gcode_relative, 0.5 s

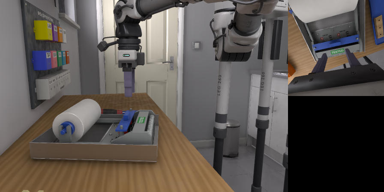R 575 -81 162, -1 -1 -100, -52 -85 1, 59. Base. Camera 861 564 278, -45 -87 -19, -89 46 -1

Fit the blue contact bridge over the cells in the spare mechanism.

G91 G1 X-28.1 Y17.0 Z44.0
